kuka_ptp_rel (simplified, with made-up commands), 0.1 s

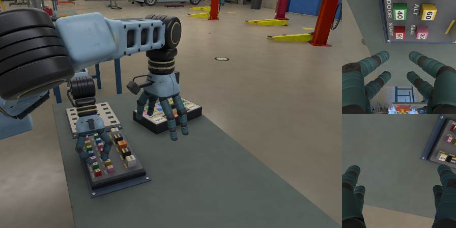R joints 26 121 -17 123 -60 85 110, 332 -397 273, 0 0 -100, 0 100 0, 112, tips 19 -66 131, 19 66 131, -19 66 131, -19 -66 131. L joints 86 -3 -103 105 -98 52 92, 245 -193 94, -13 -44 -89, 95 -30 0, 28, tips 18 22 131, 19 -22 131, -19 -21 131, -19 21 131. Torso joints 705. Base. Camera -57 -840 599, 61 64 -46, 73 -68 2

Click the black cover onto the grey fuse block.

L: GRIP(28.6)
L: SET_middle({middle_x 0.0, middle_y -1.1, middle_z 0.3})
